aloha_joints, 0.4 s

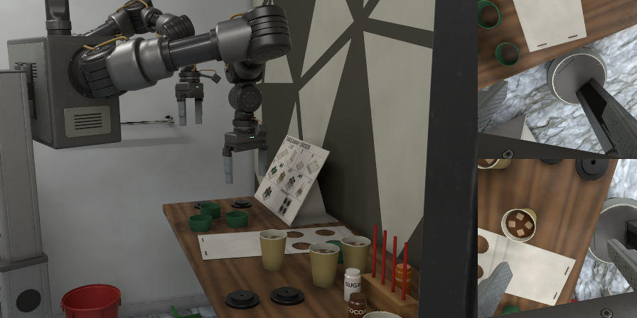R joints 111 50 -122 128 -69 1 69, 416 -331 288, 0 0 -100, -100 -9 0, 110. L joints 118 1 -104 103 -65 26 -40, 437 -20 404, -5 -8 -100, -82 -56 9, 110. Torso joints 888. Base. Camera -433 -1449 614, 58 79 -20, 80 -60 -1
[2.052, 0.015, -1.819, 1.801, -1.130, 0.446, -0.702, 1.00, 1.941, 0.866, -2.131, 2.229, -1.211, 0.023, 1.211, 1.00, 0.888, 0.000, 0.000, 0.000]

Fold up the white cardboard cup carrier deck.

[1.975, 0.033, -1.899, 1.682, -1.124, 0.398, -0.064, 1.00, 1.941, 0.865, -2.131, 2.229, -1.211, 0.023, 1.211, 1.00, 0.889, 0.000, 0.000, 0.000]
